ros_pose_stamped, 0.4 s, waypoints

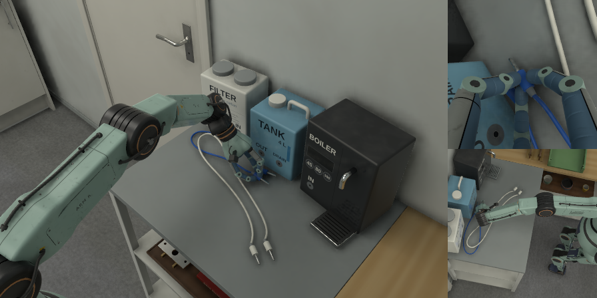R 659 161 26, 27 -54 -80, -35 71 -61, 11, tips 0 -11 144, 13 6 145, -14 6 145. Camera 132 -526 943, 38 63 -68, 83 -55 -4
pose: {position: {x: 0.6594, y: 0.1613, z: 0.0256}, orientation: {x: -0.216, y: 0.923, z: -0.310, w: 0.075}}
gripper: {position: 0.0107}
thumb: {thumb_x: 0.0000, thumb_y: -0.0105, thumb_z: 0.1443}
index: {index_x: 0.0131, index_y: 0.0063, index_z: 0.1453}
middle: {middle_x: -0.0136, middle_y: 0.0064, middle_z: 0.1452}

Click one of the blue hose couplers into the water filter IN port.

pose: {position: {x: 0.6594, y: 0.1614, z: 0.0532}, orientation: {x: -0.216, y: 0.923, z: -0.310, w: 0.075}}
gripper: {position: 0.0000}
thumb: {thumb_x: 0.0000, thumb_y: -0.0039, thumb_z: 0.1411}
index: {index_x: -0.0017, index_y: 0.0006, index_z: 0.1369}
middle: {middle_x: 0.0010, middle_y: 0.0001, middle_z: 0.1373}
